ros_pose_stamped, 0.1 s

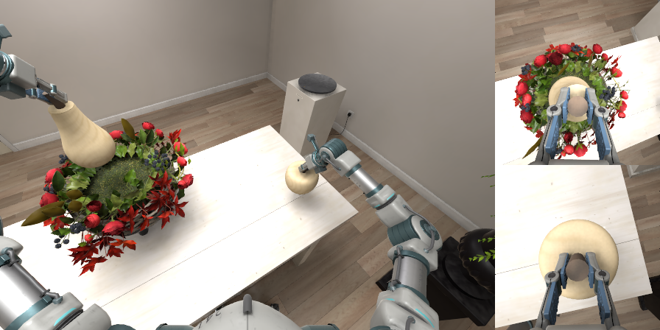R 639 -247 861, 41 16 -90, 31 -95 -3, 24. L 555 510 1252, 55 4 -83, 18 -98 7, 22. Base. Head 0 49. Camera 68 3 1554, 65 0 -76, 0 -100 0
right_pose: {position: {x: 0.6395, y: -0.2470, z: 0.8615}, orientation: {x: -0.963, y: -0.151, z: -0.218, w: 0.048}}
right_gripper: {position: 0.0245}
left_pose: {position: {x: 0.5554, y: 0.5097, z: 1.2525}, orientation: {x: 0.953, y: 0.095, z: 0.288, w: 0.007}}
left_gripper: {position: 0.0218}
base: {forward: 0.0000, left: 0.0000, turn_left: 0.000}
head: {pan: 0.000, tilt: 0.861}

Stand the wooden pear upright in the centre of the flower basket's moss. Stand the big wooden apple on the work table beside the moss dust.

right_pose: {position: {x: 0.6566, y: -0.2540, z: 0.8295}, orientation: {x: -0.965, y: -0.130, z: -0.223, w: 0.042}}
right_gripper: {position: 0.0000}
left_pose: {position: {x: 0.5531, y: 0.5090, z: 1.2113}, orientation: {x: 0.954, y: 0.094, z: 0.285, w: 0.008}}
left_gripper: {position: 0.0000}
base: {forward: 0.0000, left: -0.0002, turn_left: 0.000}
